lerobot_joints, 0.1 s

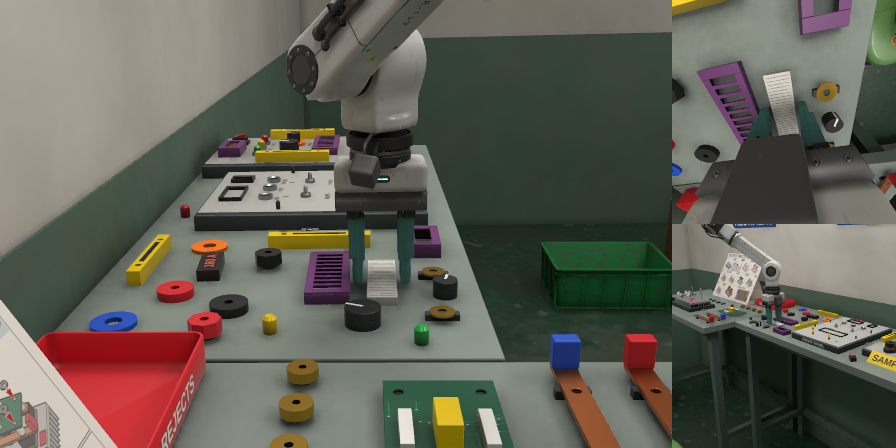R joints -60 76 131 98 -66 -53 43, 665 75 20, 0 0 -100, -100 7 0, 40. Torso joints 567. Base. Camera 734 823 310, -3 -95 -30, -100 3 -3
{"j1.pos": -60.3, "j2.pos": 75.8, "j3.pos": 131.1, "j4.pos": 97.9, "j5.pos": -66.0, "j6.pos": -53.4, "j7.pos": 43.3, "grip.pos": 42, "t1.pos": 566.5, "forward.pos": 0.0, "left.pos": 0.0, "turn_left.pos": 0.0}

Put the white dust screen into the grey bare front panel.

{"j1.pos": -60.3, "j2.pos": 75.8, "j3.pos": 131.0, "j4.pos": 97.9, "j5.pos": -66.0, "j6.pos": -53.4, "j7.pos": 43.3, "grip.pos": 32, "t1.pos": 566.5, "forward.pos": 0.1, "left.pos": -0.2, "turn_left.pos": 0.0}
